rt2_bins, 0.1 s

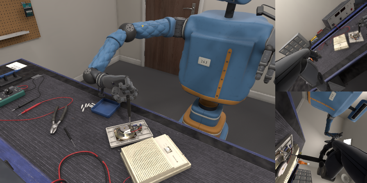R 655 -179 139, 58 79 -19, -74 61 28, 0, tips 17 35 107, 25 56 110, 6 45 64, -14 43 56. L 439 202 279, 0 0 -100, -100 0 0, 96, tips 17 13 122, 29 -106 123, 6 -107 125, -18 -107 121. Camera 1105 159 548, -69 -46 -55, -55 83 0

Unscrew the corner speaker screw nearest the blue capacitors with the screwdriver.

0 128 128 128 128 128 128 255 128 128 128 128 128 128 128 128 128 128 128 128 128 128 128 128 128 128 0 128 128 128 128 128 128 128 128 128 128 128 128
